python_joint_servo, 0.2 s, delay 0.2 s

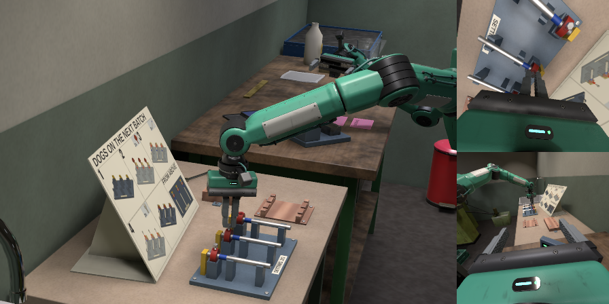R joints 48 23 -32 93 -62 71 -58, 591 -10 296, -19 98 -7, 98 19 7, 110. L joints -22 106 -16 64 -56 64 97, 408 838 99, 1 0 -100, 76 65 0, 8. Torso joints 655. Base. Camera -426 2154 812, 51 -79 -33, -83 -56 6
right.servo_j([0.842, 0.398, -0.555, 1.624, -1.077, 1.232, -1.020])
right.gripper.move(0.110)
left.servo_j([-0.383, 1.857, -0.279, 1.110, -0.977, 1.124, 1.695])
left.gripper.move(0.008)
torso.move(0.655)
base.move(0.000, 0.000, 0.000)

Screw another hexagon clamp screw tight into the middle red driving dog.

right.servo_j([0.842, 0.397, -0.555, 1.623, -1.077, 1.232, -1.020])
left.servo_j([-0.319, 1.786, -0.218, 1.106, -1.111, 1.189, 0.854])
left.gripper.move(0.006)
